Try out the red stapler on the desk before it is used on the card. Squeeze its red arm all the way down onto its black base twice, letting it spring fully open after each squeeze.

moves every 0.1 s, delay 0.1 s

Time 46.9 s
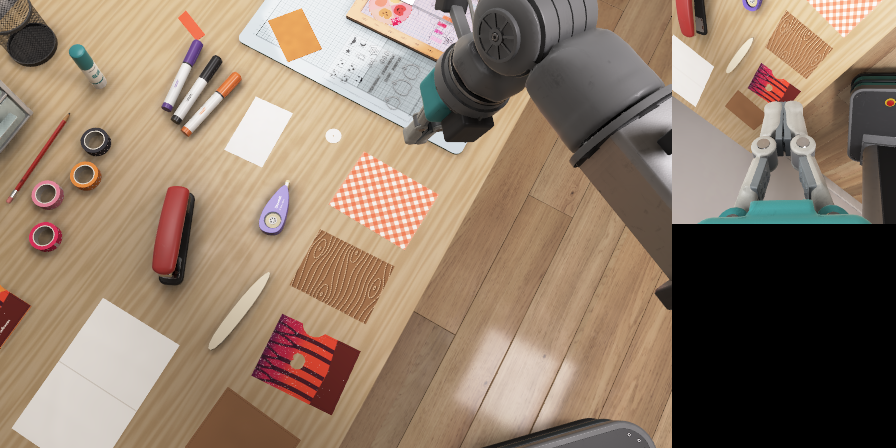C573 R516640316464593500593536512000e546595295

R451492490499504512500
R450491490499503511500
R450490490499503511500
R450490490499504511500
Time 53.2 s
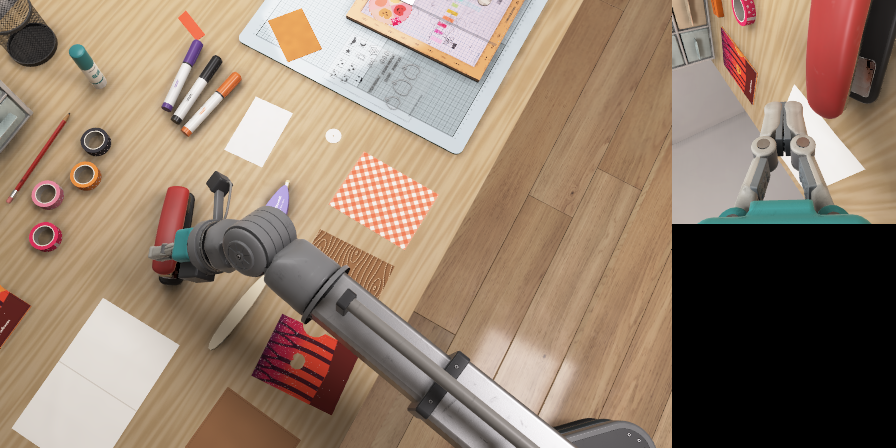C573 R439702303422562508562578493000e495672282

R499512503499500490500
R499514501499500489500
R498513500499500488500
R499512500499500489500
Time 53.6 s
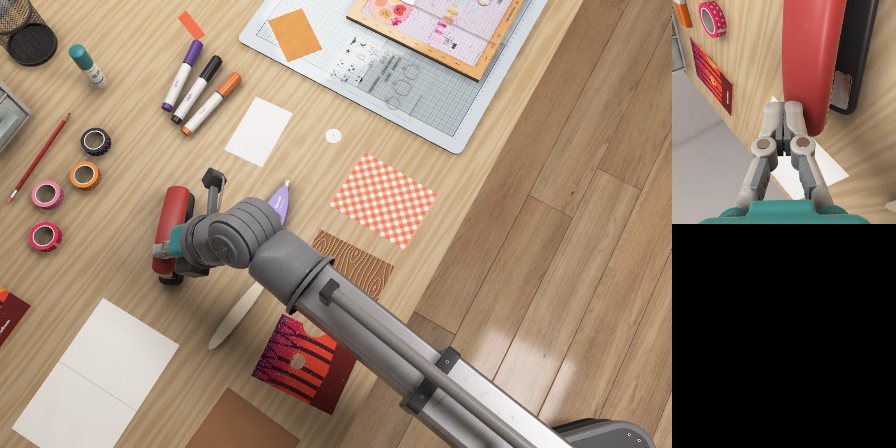C573 R439708304433573507573568493000e490672284

R500510501499501490500
R501508502500501493500
R501505502500500496500
hold
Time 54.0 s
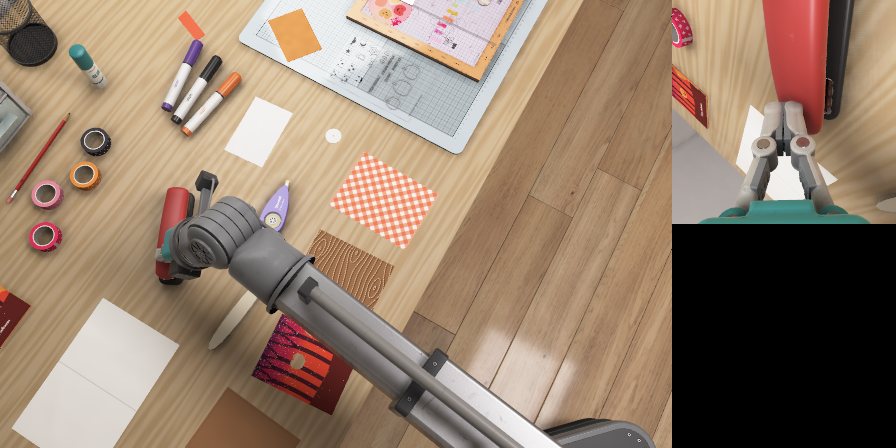C573 R439711304442581507580559491000e486672284

hold
R501502501
R501501501500500500500
R501495501500500506500
R501488501501500512500
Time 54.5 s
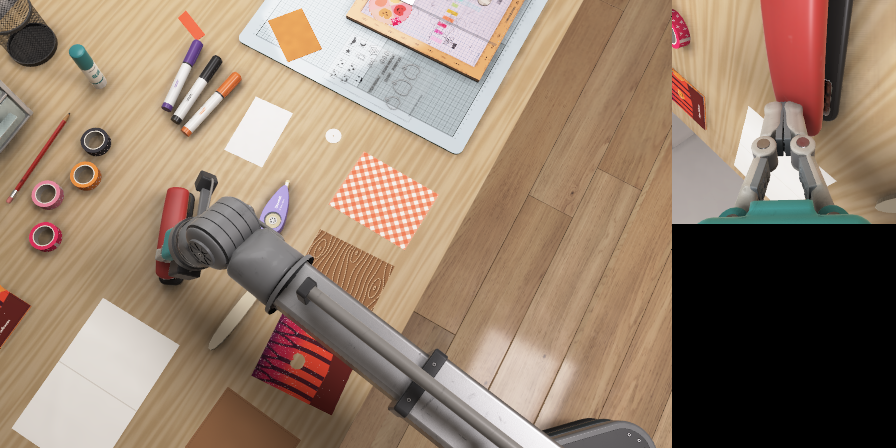C573 R439711304441580507580560492000e488672284

R501483501501500515500
R501482500501500514500
R501486500501500510500
R501492500501500505500
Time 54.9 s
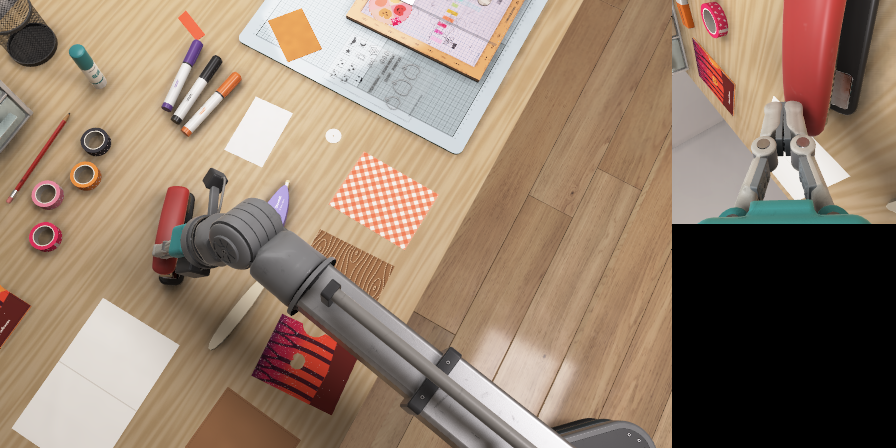C573 R439705304426567508566575493000e494672283

R500498500500500501500
R500503500499500498500
R499509500499500493500
R498513500499500489500
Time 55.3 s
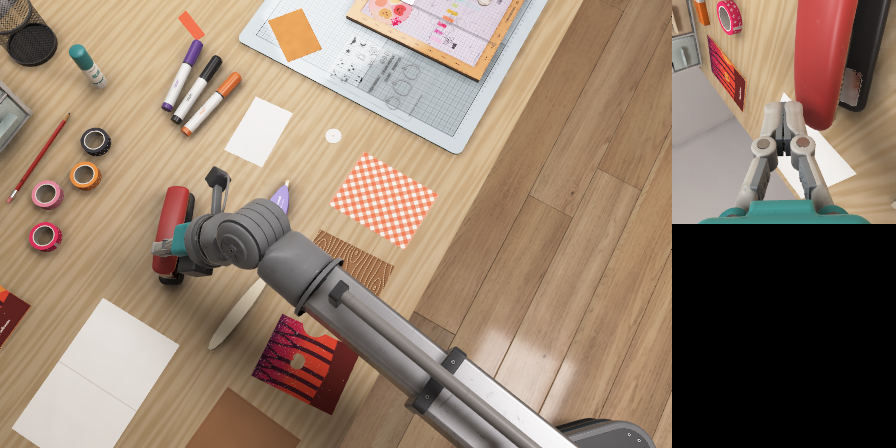C573 R439705304426567507567574493000e493672284

R498514500499500488500
R499513500499500489500
R500511501499500491500
R501508501500500493500
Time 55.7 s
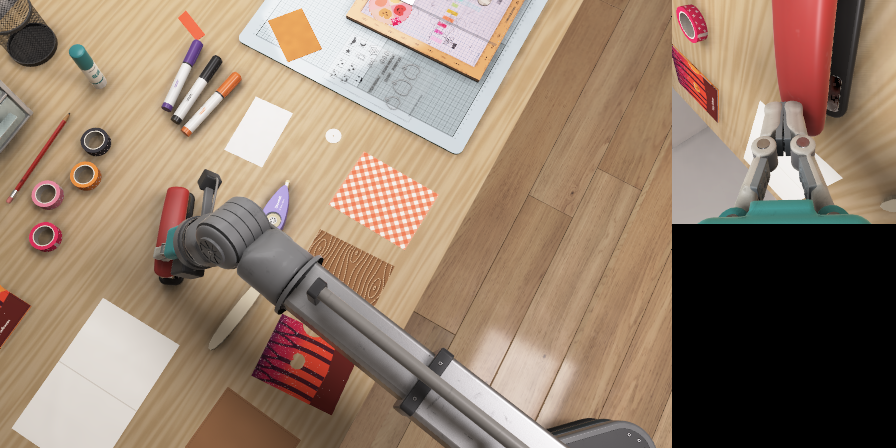C573 R439710304439579506578562492000e487672284

R501504502500500496500
hold
hold
R501495501501500505500
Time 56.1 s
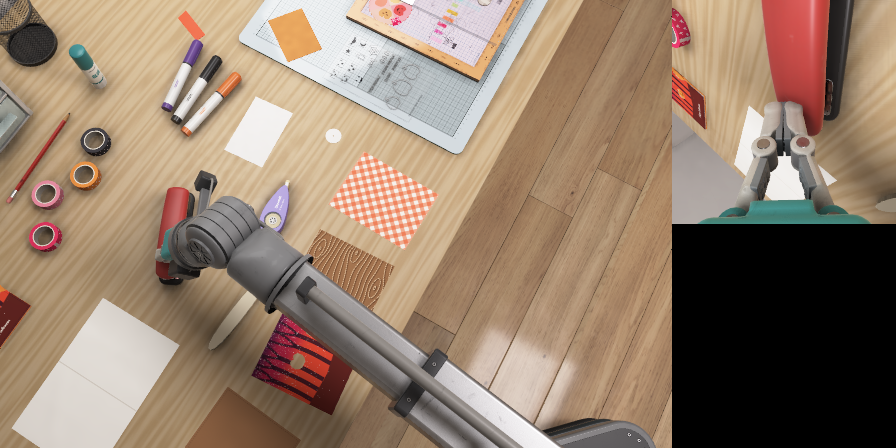C573 R438711304442581506581559492000e486672284

R501488501501500512500
R502482501501500516500
R502480500501500517500
R507479499502500517500
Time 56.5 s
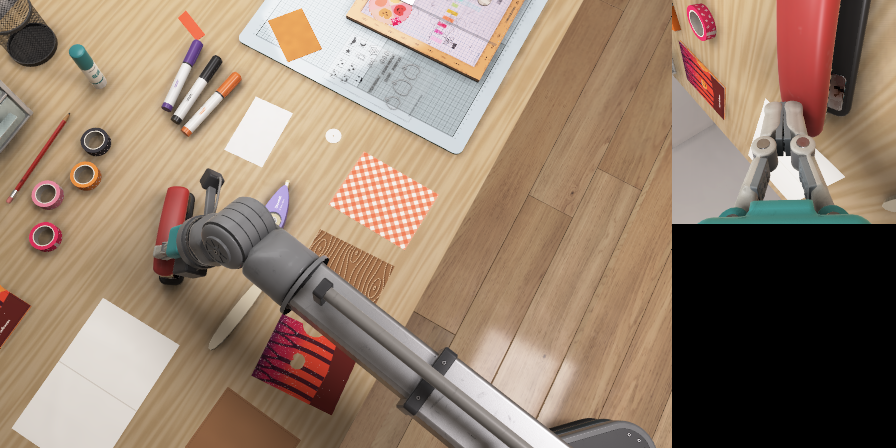C573 R439706304429570507569572493000e494672283

R513478499502500516540
R519478498501500515540
R525479498501500514540
R530481497501500512540
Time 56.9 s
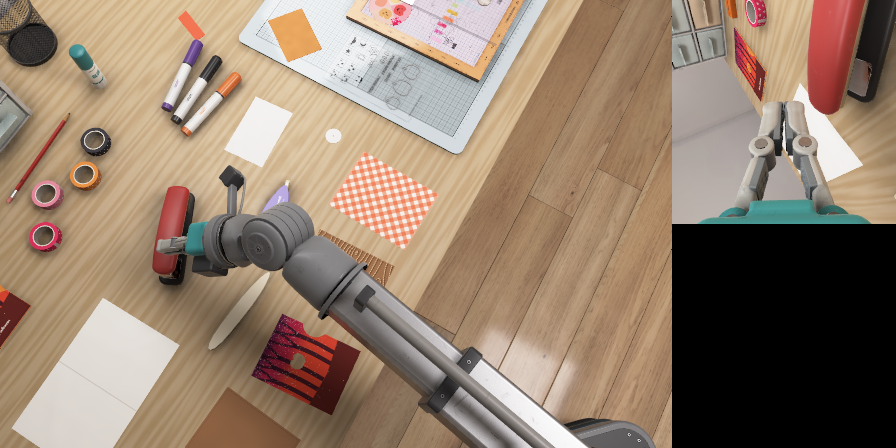C573 R446697303414551509551586494007e507672281

R533484496501500510540
R532487497501500508540
R529490497501500506540
R523493498501500504534
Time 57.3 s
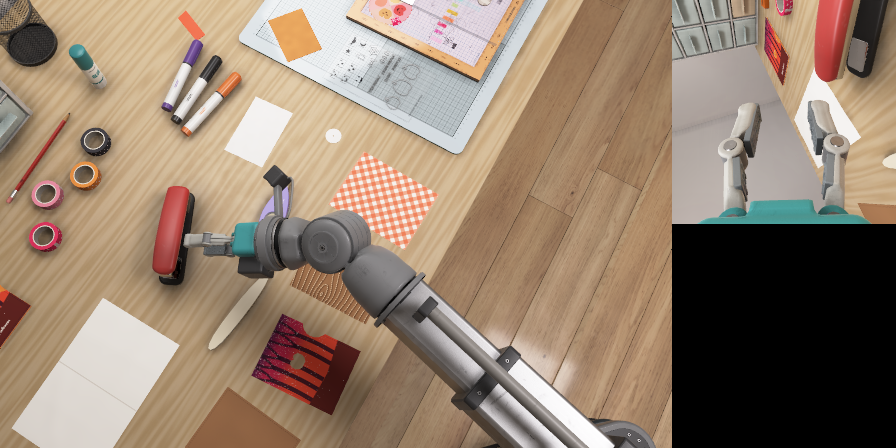C573 R460691302408538509538592496041e523672278

R516495498500500503500
R508498499
R502499500
hold
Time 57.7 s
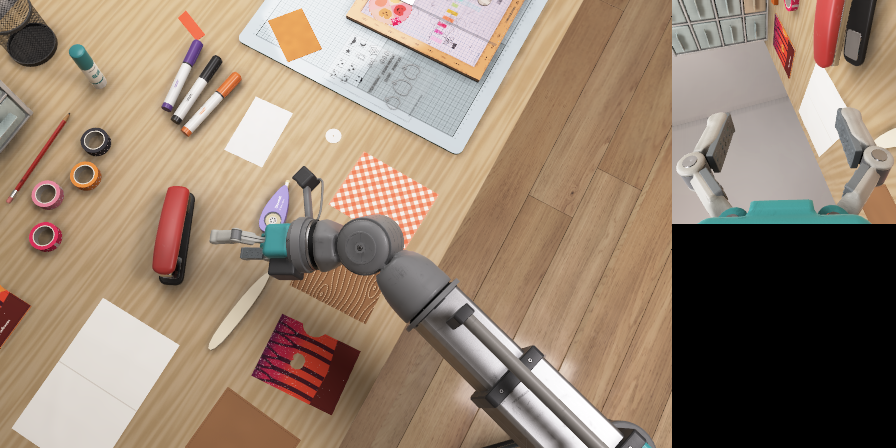C573 R465689301407535510535594496070e527672278

hold
hold
hold
hold
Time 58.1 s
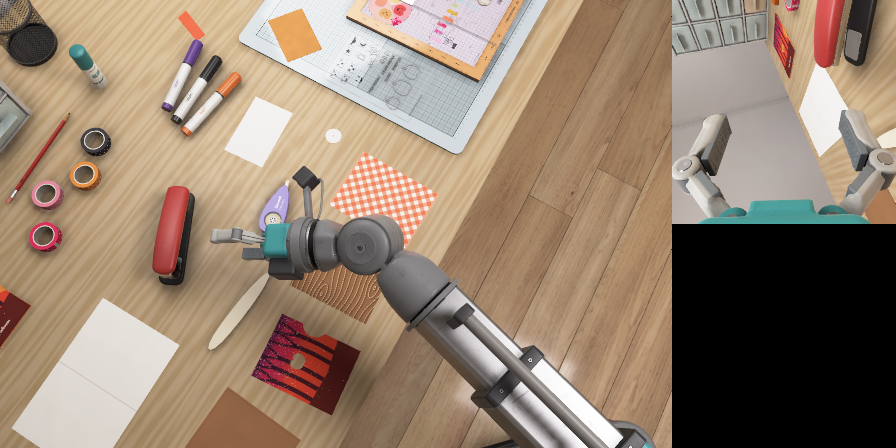C573 R465689301407535510535594496070e527672278

hold
hold
hold
hold
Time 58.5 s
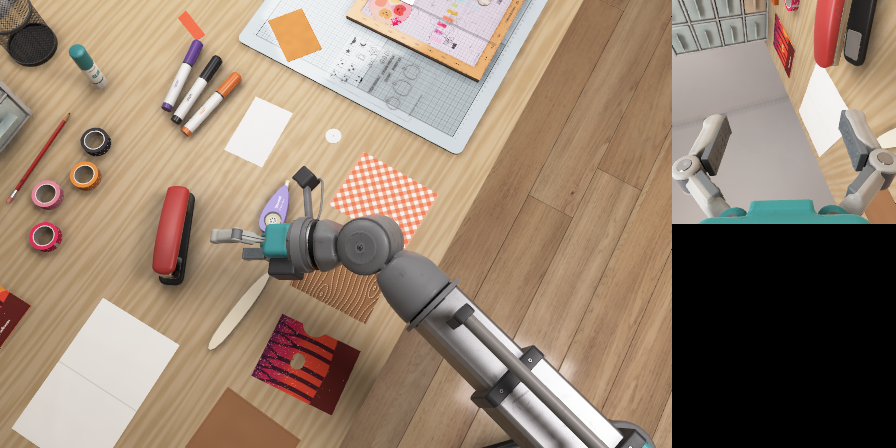C573 R465689301407535510535594496070e527672278

done
